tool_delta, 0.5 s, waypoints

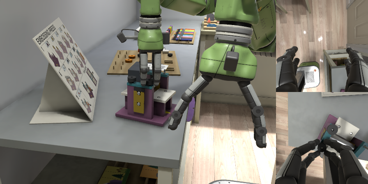R 34 292 845, 0 100 1, -4 -1 100, 9, tips 19 -13 147, 18 12 147, -18 12 147, -18 -13 147. L 139 260 487, -13 97 -21, -96 -7 28, 126, tips 18 74 147, 18 -74 147, -18 -74 147, -18 74 147. Base. Camera 1229, 0 36 93, 100 0 0

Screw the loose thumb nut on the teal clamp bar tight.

R500500500500500500491t500506500i500495499m500493500r500506500 L500500500 B500500500
